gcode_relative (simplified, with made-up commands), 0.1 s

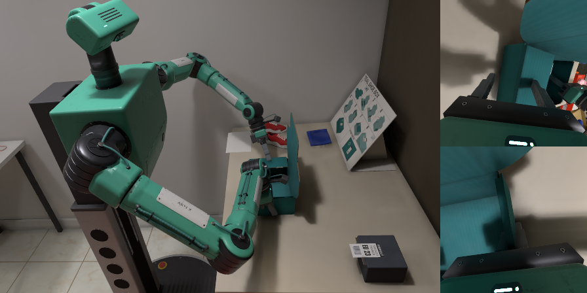R 502 65 21, 30 1 -95, 3 -100 0, 9. L 490 319 88, 27 -48 -83, 4 -86 51, 78. Base. Camera 497 -858 940, -15 82 -55, 99 9 -12

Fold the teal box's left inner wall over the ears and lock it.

T1 G91 G1 X0.0 Y0.0 Z0.0 A0.0 B0.0 C0.0 S8.2
T2 G91 G1 X0.5 Y-10.2 Z-1.5 A2.6 B0.2 C-0.2 S55.7
